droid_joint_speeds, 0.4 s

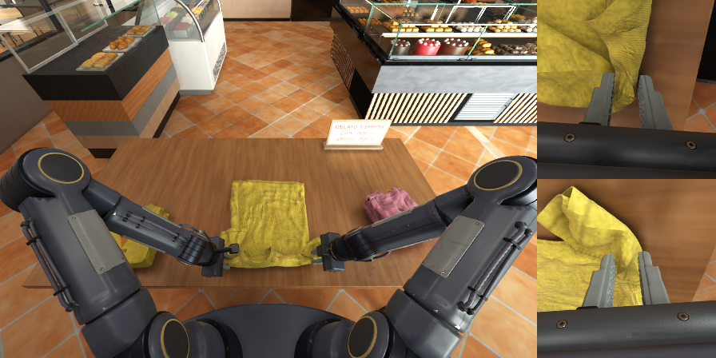R joints 31 45 15 133 35 -7 32, 346 -163 841, 19 38 -90, -98 3 -19, 22. L joints 24 48 19 137 -131 23 28, 329 145 840, 19 -24 -95, -98 -3 -19, 22. Torso joints 581. Base. Head 0 49. Camera 51 0 1592, 66 0 -75, 0 -100 0

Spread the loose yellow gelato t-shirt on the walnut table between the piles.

[-0.55, -0.17, -0.51, -0.08, 0.16, 0.46, 0.10, 0.80, -0.66, -0.21, -0.64, -0.08, 0.61, -0.61, -0.34, 0.81, 0.001, 0.000, 0.000, 0.000, 0.00, 0.00]
